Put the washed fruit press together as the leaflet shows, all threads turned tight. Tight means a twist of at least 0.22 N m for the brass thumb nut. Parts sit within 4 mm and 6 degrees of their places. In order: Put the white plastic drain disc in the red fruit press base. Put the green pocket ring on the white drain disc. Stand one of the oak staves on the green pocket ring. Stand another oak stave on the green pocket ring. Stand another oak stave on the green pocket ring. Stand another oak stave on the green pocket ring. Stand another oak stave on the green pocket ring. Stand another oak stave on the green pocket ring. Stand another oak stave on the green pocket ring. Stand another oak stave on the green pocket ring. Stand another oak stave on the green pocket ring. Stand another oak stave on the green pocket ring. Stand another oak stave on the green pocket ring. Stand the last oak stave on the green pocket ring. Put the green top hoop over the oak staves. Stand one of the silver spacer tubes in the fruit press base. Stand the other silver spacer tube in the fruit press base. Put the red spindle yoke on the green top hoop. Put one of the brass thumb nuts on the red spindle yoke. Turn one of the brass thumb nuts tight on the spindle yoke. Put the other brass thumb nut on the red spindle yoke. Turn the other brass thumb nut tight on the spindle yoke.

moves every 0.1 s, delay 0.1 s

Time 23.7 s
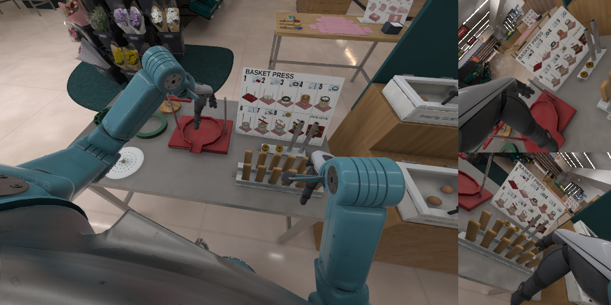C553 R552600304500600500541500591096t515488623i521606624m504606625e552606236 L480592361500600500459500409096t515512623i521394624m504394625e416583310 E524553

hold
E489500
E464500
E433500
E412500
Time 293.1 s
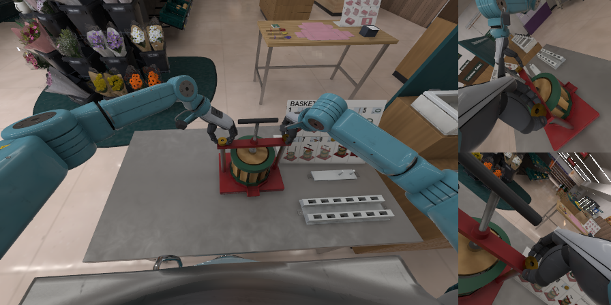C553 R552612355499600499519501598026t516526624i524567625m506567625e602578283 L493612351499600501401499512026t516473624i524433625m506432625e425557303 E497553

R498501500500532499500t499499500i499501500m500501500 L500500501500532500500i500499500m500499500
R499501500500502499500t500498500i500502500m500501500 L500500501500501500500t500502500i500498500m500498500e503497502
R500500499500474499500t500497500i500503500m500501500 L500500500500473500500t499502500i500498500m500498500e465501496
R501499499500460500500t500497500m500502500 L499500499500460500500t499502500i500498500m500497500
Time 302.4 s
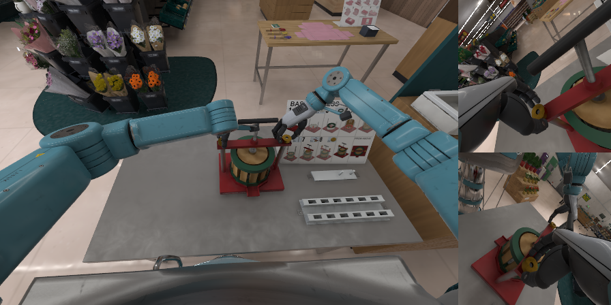C553 R552613355500600500407500464033t515522624i524570625m506570625e590562301 L494612351501600500542499409032t515477624i524430626m506430625e438564301 E497553

R499499500500478499500i499500500m500500499 L500501499500478502500t500497499i499501499m500500499
Rt500513497i499496499m500496498 Lt501490498i499503499m500502499
Rt501524493i499492497m500492496 Lt501488497i499504498m500503498
Rt502530490i499488496m500489495 Lt501491498i499504499m500503499
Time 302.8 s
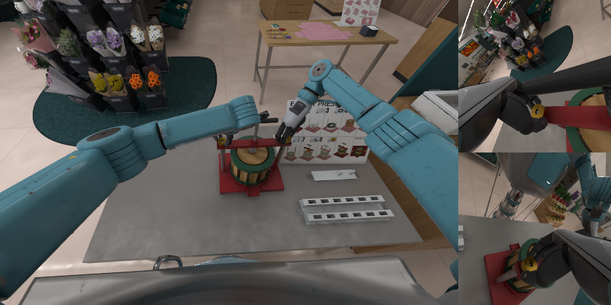C553 R552612355500600500421500439028t516523624i523567625m506566624e583560305 L494612351500600500567500425027t515474624i524433625m506431625e444565301 E497553

Rt501525492i499492498m500492497 Lt501488497i499506498m500505498
R498499500500502499500t501526492i499491498m499490497 L499499500499502499500t501486496i499507498m500506498
R499499500500507499500 L499499500499507499500t501485496
R499500500500522499500t501523493i499492498m499491497 L499499500500522500500t501484496i499508498m500508498e476496502
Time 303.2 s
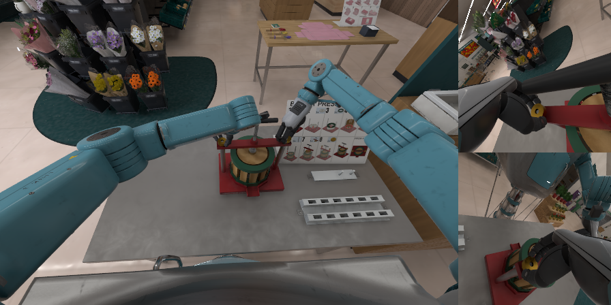C553 R552613355500600500420500440025t517525624i524565624m506565624e584560304 L494613351500600499565499424026t516473624i524433625m506432624e443565301 E497553

R499500500500537499500t500520494i499493498m500493497 L499499500500539500500m500507498
R499500500500545499500t500516496i499495499m500495498e544514470 L499500500500547500500t500482495i499509498m500508498
R499500500500547500500t500513497i499497499m500496499 L498500500500549500500t500481494
R499500500500547501500t501511497 L499500500500550500500t500480494i499510498m500509497e458489495
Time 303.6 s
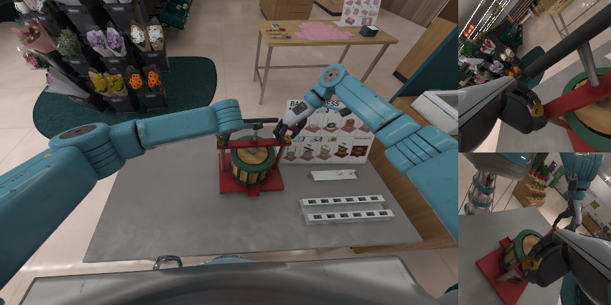C553 R553612355502600500401502489025t516525624i524565625m506566624e601565294 L494612351500600499515500401025t516473624i524434625m506433624e426563301 E497553

R499500500500547500500i500498499m500496499 L499500500499550500500t499482495i499509498m500508498
R499501500500547500500t501510498i500498500 L499500500499549499500t499483496i499508498m500507498
R499501500500546501500t501513497i500496499m500495498 L499500500500549499500t499486496i499507498m500506498
R500500500500543501500t502516496i499495499m500494498 L499500500500546499500t499488497i499505499m500505498e488485501
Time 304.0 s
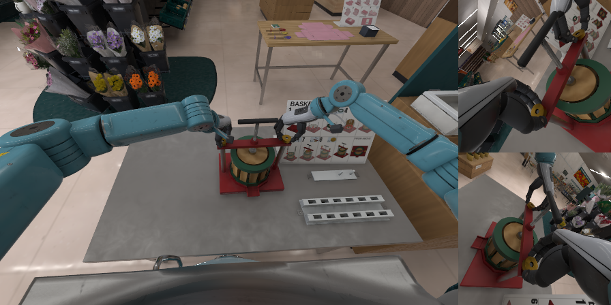C553 R553613355501600499416501554026t515525624i524566625m506566624e611567283 L494613351499600499447499415025t516473624i524434625m506433625e414558299 E497553

R500500500500541500500 L499500500500543500500t498491498i499504499m500504499
R500501500500540500500t503516496i499495499m500492498 L499500501500541500500t498493498i499503499m500503499
R500501500500540500500 L499500501500541499500t498495498i499503499m500503499
R500501500499540500500t502510498i499496499m500495499 L499500501499542499500t499497499i499502499m500502499
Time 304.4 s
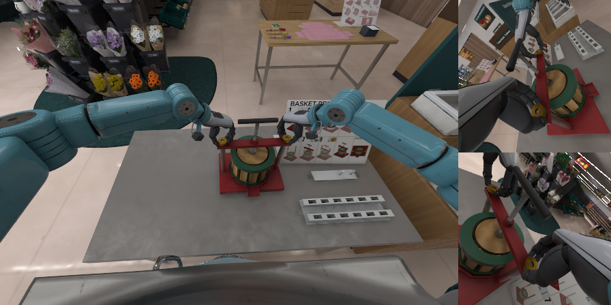C553 R552612355500600500461500592025t515526624i524566625m506566625e612570280 L493612351498600500407499462026t516473624i524433625m506432625e416556300 E497553

R499501500499543500500t500502500i500499500m500498500 L499501501499545500500t500499500i500501500m500501500
R499501500499535500500t500499500i500501500m500500499 L500500500500536500500t500501500i501500500m500499500
R500501499499502499500t500498500m500501500 L500500500500502500500t500501500i500499500
R501501499499471499500t500498500i500502500m500502499 L500500500500470500500t499502500i500498500m500498500e473496495
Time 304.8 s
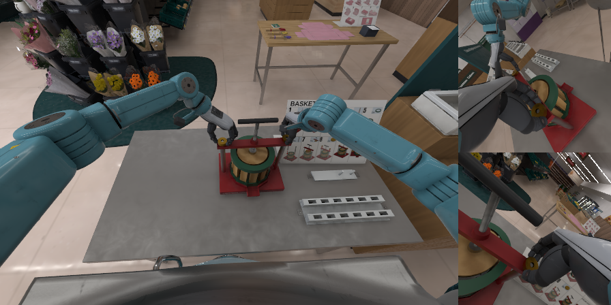C553 R552612355499600499504501600028t515524624i524566625m507568625e607574282 L493612351499600500400499508029t517475624i525432625m506431625e425557302 E497553

R501500499500460499500t500497500i500503500m500502500 L500500499500458500500t499502500i500498500m500497500
R500500500500460500500 L500500499500458499500t500503500i500498500m500497500
R500501501500461500500m500501500 L501500500500459499500i500498500m500497500e483502493
R501500501500460501500 L501500500500458499500t500502500m500499500e494519492
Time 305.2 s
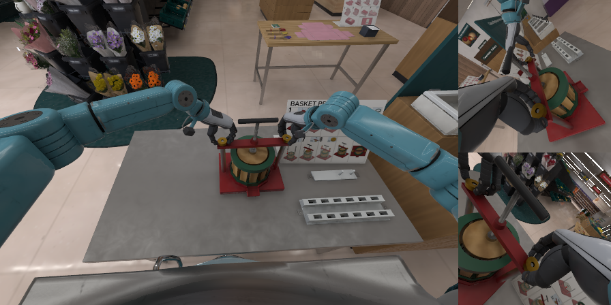C553 R552612355501600499455501589033t515522624i524569625m506570625e613568281 L493612351499600500410499456034t516477624i525429625m506428625e414555300 E497553

R501500500500459501500i500501500m500501500 L501500500500456500500i499499500m500501500e502524493
R501500500500456500500i500502500 L500500501500452500500t499501500m500501500
R500500500500452500500m500501500 L500499501501449500500
R499499501500450500500 L500499501501448500500
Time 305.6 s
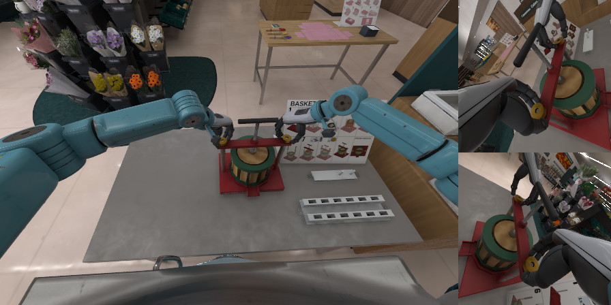C553 R553613355501600499411501546034t515521624i524571625m506571625e609566286 L494612351499600499456499410036t516478624i524428625m506428625e418563298 E497553

R499499500500450500500t501503500i500498500m500498500 L500500500500448500500t500497500i500504500m500503500
R499500500500450500500t501505500i500497500m500496500 L500501500500448501500t500496500i500505500m500505500e544507505
R500500500500455500500 L500500500500453501500i500505500
R499499500500475500500t499500500i500497501m500496501 L501500499500473501500t500497500i500505500m500505500
